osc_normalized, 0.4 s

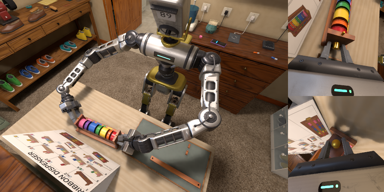R 548 -338 45, 44 75 -49, -69 -6 -72, 38. L 524 -41 51, 0 -71 -71, -99 -9 9, 32. Base. Camera 688 178 799, -53 -27 -81, -47 88 1

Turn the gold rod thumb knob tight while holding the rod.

[0.000, -0.003, 0.001, 0.041, -0.435, 0.001, 0.32, 0.016, -0.001, 0.000, -0.053, 0.616, 0.001, 0.41, 0.000, 0.000, 0.000]
